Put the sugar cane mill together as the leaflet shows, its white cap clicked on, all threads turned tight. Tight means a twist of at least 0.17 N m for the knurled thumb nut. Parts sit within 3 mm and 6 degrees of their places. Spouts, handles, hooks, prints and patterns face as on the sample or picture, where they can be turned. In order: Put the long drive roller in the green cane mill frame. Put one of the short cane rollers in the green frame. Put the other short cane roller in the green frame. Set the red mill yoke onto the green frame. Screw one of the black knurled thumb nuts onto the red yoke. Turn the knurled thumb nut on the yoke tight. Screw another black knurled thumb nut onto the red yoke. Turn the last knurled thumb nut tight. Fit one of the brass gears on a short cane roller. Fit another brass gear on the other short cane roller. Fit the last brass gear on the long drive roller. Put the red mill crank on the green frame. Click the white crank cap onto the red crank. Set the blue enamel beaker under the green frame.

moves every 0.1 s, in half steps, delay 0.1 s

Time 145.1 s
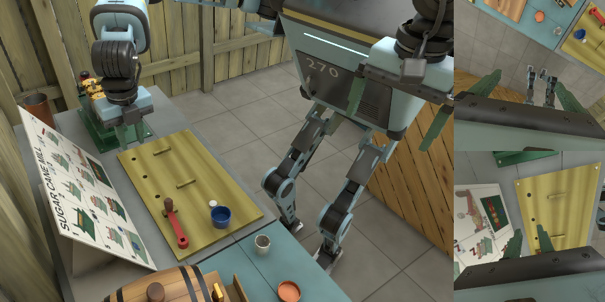C543 R448638400500600501582499557030e453566475 L564586355500600500428500569110e630553323

R557520413498510500500
R557518413498510500500
R557520415500508500500e537512413
R557524415500508500500e543514416
R554528417500510500500e548520418
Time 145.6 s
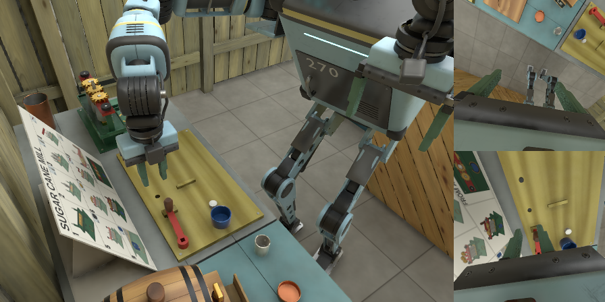C543 R464643376500600500587500549030e460569451 L564586355500600500428500569110e630553323

R550536423498508500500
R543542434498506500500
R526546460500504500500
R510534481
R500518496
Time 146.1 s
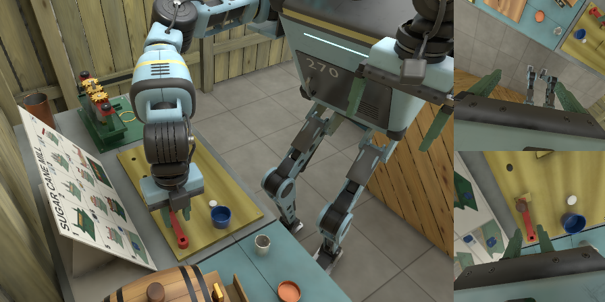C543 R477654358501600501590499543030e473577433 L564586354500600500428500569110e630553323

R500506500
hold
hold
R500510498
R500520498
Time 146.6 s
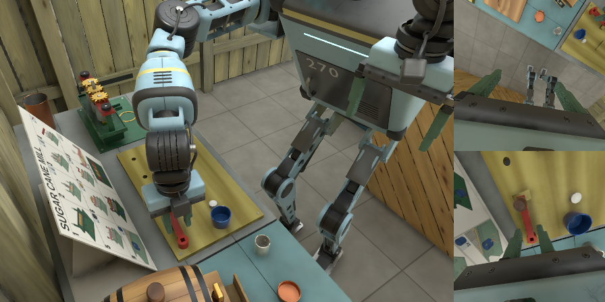C543 R477656357500600500590500543030e473579432 L564586355500600500428500569110e630553323

R500522498
R498516498
R500510500
hold
hold
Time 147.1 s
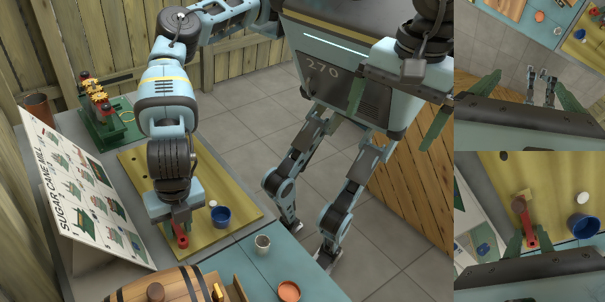C543 R477660357501600500590499543030e474582431 L564586355500600500428500569110e630553323

R500500500500502502469
hold
R500500500
hold
hold
